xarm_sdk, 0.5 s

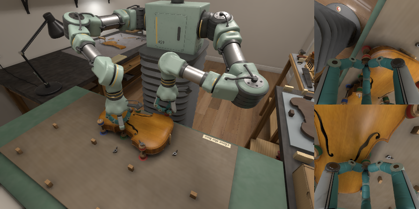R 513 -25 914, 0 0 -100, 98 -22 0, 9, tips 0 -15 130, 10 6 132, -10 3 131. L 344 111 916, 0 0 -100, 52 86 0, 8, tips 0 13 132, 11 -8 129, -9 -5 132. Base. Camera 849 332 1392, -69 -37 -62, -47 88 0
right.set_servo_cartesian([513.5, -24.6, 914.2, 179.8, -0.2, 77.6])
right.set_gripper_position(54)
right.move_thumb(0.0, -15.5, 130.5)
right.move_index(10.5, 5.7, 132.2)
right.move_middle(-9.8, 3.1, 131.3)
left.set_servo_cartesian([343.9, 110.8, 915.8, -179.9, -0.1, 149.0])
left.set_gripper_position(48)
left.move_thumb(0.0, 12.5, 132.4)
left.move_index(10.6, -8.2, 129.4)
left.move_middle(-8.6, -5.4, 132.2)
base.move(0.0, 0.0, 0.0)

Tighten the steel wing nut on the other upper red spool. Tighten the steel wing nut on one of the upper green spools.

right.set_servo_cartesian([511.4, -24.2, 915.8, 179.7, -0.1, 0.4])
right.set_gripper_position(0)
right.move_thumb(0.0, -6.3, 123.4)
right.move_index(-8.5, -4.5, 115.2)
right.move_middle(7.3, -4.7, 116.3)
left.set_servo_cartesian([342.8, 110.8, 916.5, -179.8, -0.2, 72.3])
left.set_gripper_position(0)
left.move_thumb(0.0, -2.5, 120.3)
left.move_index(2.6, 0.8, 123.4)
left.move_middle(7.4, 7.6, 115.1)
base.move(-0.1, 0.0, 0.0)
